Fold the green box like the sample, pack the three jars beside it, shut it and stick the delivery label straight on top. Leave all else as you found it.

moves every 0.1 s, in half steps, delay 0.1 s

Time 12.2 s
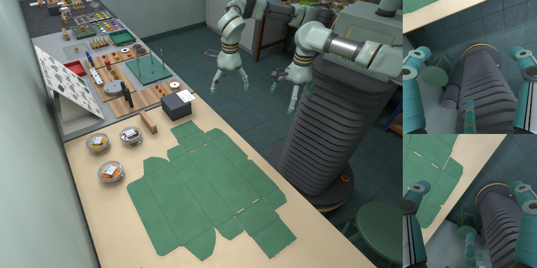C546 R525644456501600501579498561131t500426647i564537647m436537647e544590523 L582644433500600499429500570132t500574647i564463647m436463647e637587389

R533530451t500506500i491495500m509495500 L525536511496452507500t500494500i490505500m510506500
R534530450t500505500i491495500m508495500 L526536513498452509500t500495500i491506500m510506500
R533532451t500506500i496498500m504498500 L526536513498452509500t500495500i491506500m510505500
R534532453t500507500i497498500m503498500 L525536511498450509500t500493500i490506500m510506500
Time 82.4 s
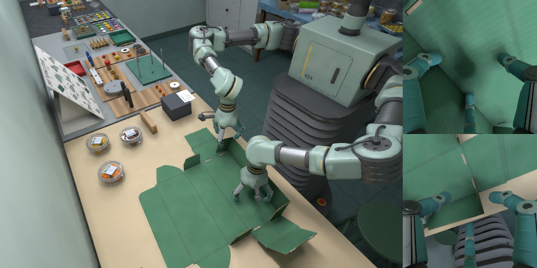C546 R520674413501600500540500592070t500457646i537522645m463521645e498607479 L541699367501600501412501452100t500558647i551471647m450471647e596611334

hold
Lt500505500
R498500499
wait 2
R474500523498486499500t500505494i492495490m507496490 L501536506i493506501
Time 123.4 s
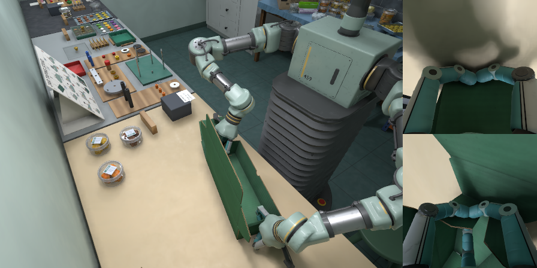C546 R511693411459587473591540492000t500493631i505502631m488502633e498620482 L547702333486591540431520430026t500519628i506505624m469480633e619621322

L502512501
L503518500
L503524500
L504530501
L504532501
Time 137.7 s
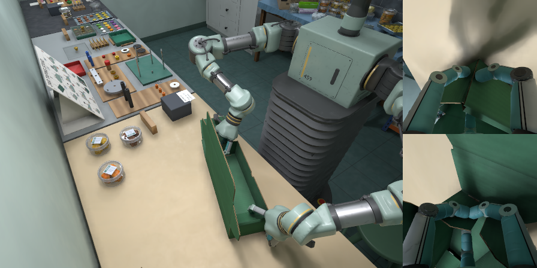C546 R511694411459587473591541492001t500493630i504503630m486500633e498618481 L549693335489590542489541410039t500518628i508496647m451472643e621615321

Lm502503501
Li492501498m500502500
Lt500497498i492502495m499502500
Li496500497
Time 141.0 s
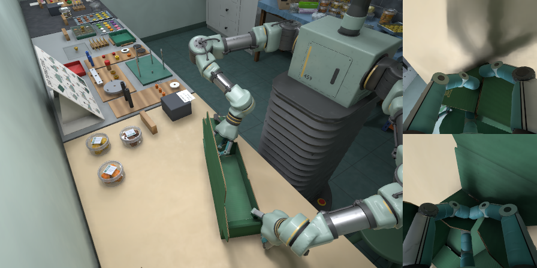C546 R511694411459587473591541492001t500493630i503503630m486499632e498618481 L547695335489586550478547414028t500525636i493504627m471485645e618619322

hold
hold
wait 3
R500514503 L500500500t500503502i499501499m510503497
R500518503e501504496 L500496500500500500500t500508505i515491511m503499499
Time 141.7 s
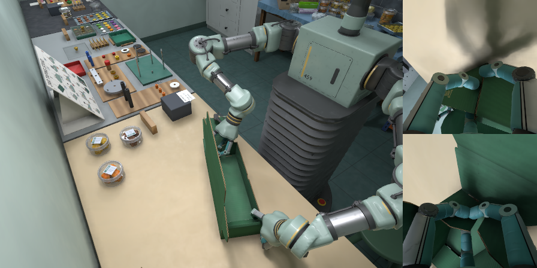C546 R512694411459587473591541492001t500493630i503503630m486499632e498618481 L547695335489585551476547415028t500525636i493504627m470486645e617620323

L500494500t500513508i532482517m495494501
R499518504 Lt500515508i535480516m491493501
Lt500513505i532482509m490494501
L500496503t500506502m492496501
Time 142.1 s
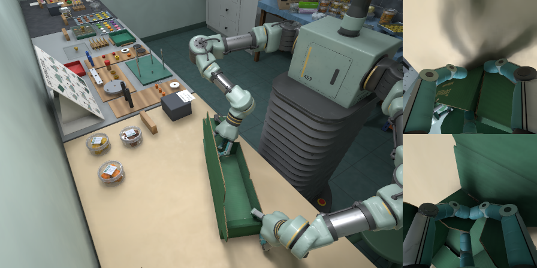C546 R512695411459587473591541492001t500494630i503503630m486498631e498617480 L547695335488585551476547415048t500537643i518490642m468481645e617620323

Li510494501m495498500
Lm497499500
L500494503500502497500m498500500
L499490502501502496500m500501500
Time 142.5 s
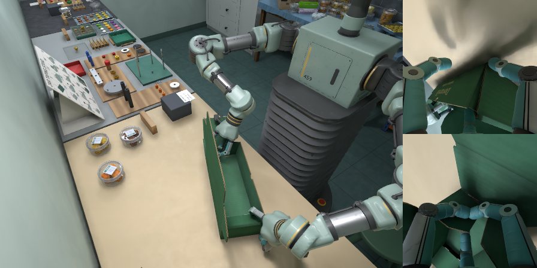C546 R512695411459587472591541492001t500494630i503503630m486498631e498617480 L547694335488585551476547415071t500543645i536479645m460476646e618619323

L499486502499502494500m501502500
L498486499499502494500
Rt500514490i483489482m527495480 L498486499499502494500m502503499
L497484498501502496500
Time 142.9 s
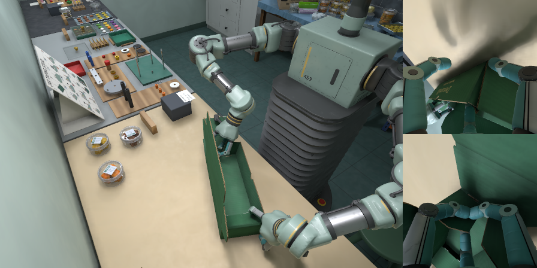C546 R512695411459587472591541492001t500494630i503503630m486498631e498617480 L547693335492586551476548415072t500543645i537479645m460477646e615618323

L492482497m503503500
L490478498
L488478496
L488478496
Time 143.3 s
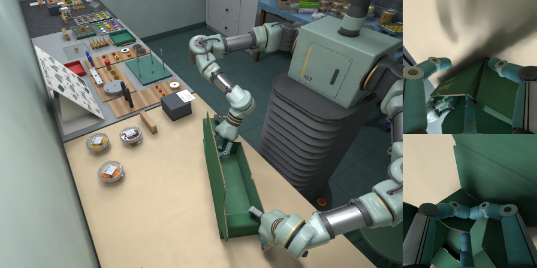C546 R512695411459587472591541492001t500494630i503503630m486498631e498617480 L546690334493586551476549416069t500543645i537479645m463479645e613617324

L486484495
L485492497m501500500
L482500497m500499500
L482508497
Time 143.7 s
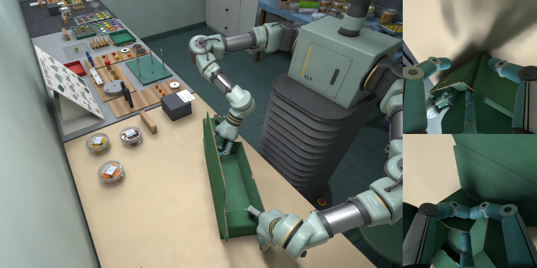C546 R512695411459587472591541492001t500494630i503503630m486498631e498617480 L544688333493586551476548416069t500543645i537479645m463479646e611616325

L482512497
L481514499
Lm499501500
hold
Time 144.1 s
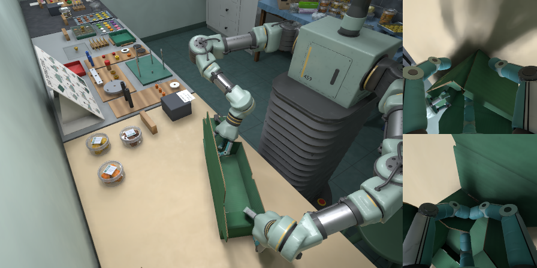C546 R512695411459587472591541492001t500494630i503503630m486498631e498617480 L541690332493585551476549416070t500543645i537479645m464476645e607618328

Lm498503500
Lm498504500
hold
hold
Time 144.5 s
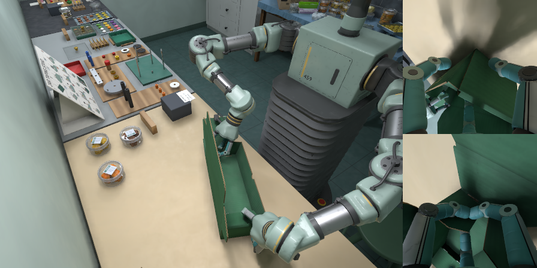C546 R512695411459587472591541492001t500494630i503503630m486498631e498617480 L540690332493586551476549416070t500543645i537479645m463477645e606618328

Lm499505500
L499500502t500494494i493504490m500502500
L498500503t500490490i490506488
L497500505t500489488i491506489
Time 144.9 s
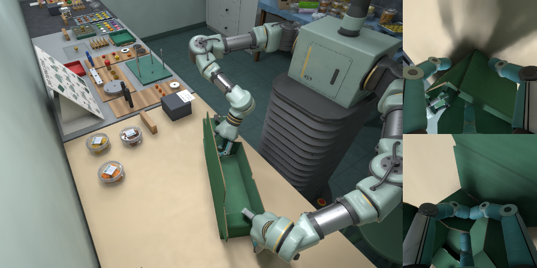C546 R512695411459587472591541492001t500494630i503503630m486498631e498617480 L540690332493586551476548416064t500539642i532481640m463477645e606619328

L495500507t500491495i500500501m505505498
L495500507t500493501i492504501m517511495
L495500507t500490502i482510496m528517489
L497502505t500486497i474514487m533520483
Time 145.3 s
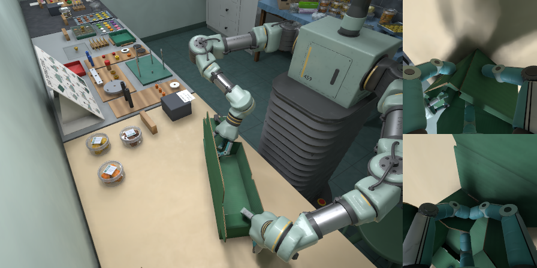C546 R512695411459587472591541492001t500494630i503503630m486498631e498617480 L539691333493586551476549416052t500529635i529484637m466480644e606619328

L495502507t500487495i478512488m524514487
L495500511t500486492i484510484m513508481
L494498513t500487488i491508491m499501492
L492498514t500490490i498505496m492498498
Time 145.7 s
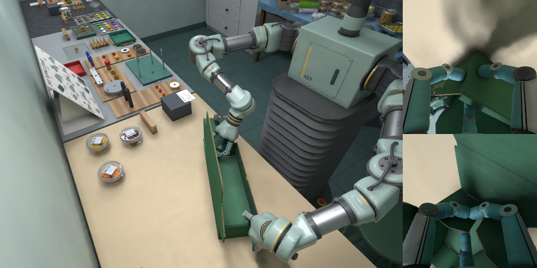C546 R512695411459587473591541492001t500494630i503503630m486498631e498617480 L539691332493586551476548415019t500524636i514491632m490493634e605619328

L491498516t500494494i503502500m491499501
Lt500497497i505500502m492499502
Lt500499499i505498502
Lt500499500i501496501m498499500
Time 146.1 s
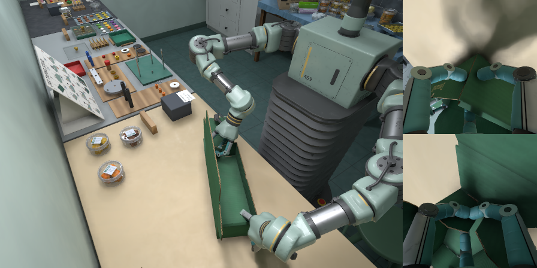C546 R512695411458587473591541491001t500494630i503504630m486497631e498617480 L538692333493586550477548415025t500522630i516494630m480489632e605619329

Lt500499501i501496501m499499500
R500514503 Lt500499501m499500500
Li502498501m499500500
Lt500498500
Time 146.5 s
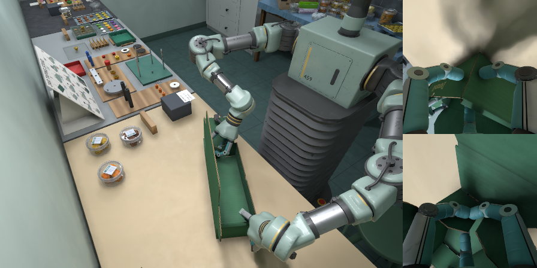C546 R511695411458587473591541491001t500494630i503504630m486497631e498617480 L538692333493586551477548415031t500526632i517490631m478487633e605619329

hold
hold
Lt500497500
L496500512
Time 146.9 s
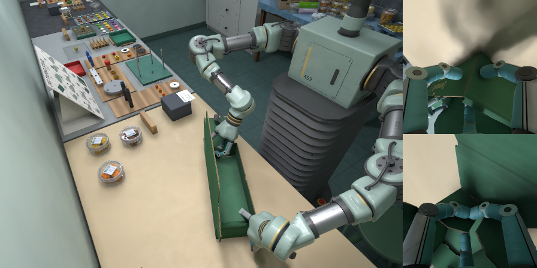C546 R511695411458587473591541491001t500494630i503504630m486497631e498617480 L538692333493586551477548415034t500527632i518489632m478487633e605619329

L495506511501504498500i501500501
L495512511
L495518511501506498500t500498500m500501499
L495522511
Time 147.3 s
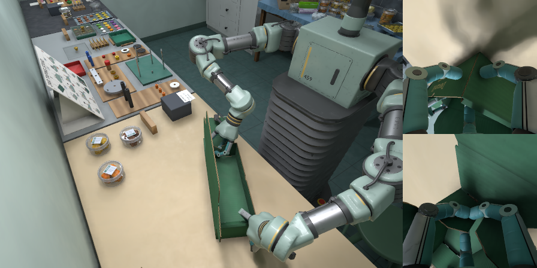C546 R511695411458587473591541491001t500494630i503504630m486497631e498617480 L538692333494586550476548415033t500526632i519489632m478486633e603620330

L496524509m499501500
L498522510501504498500
L498516510
hold
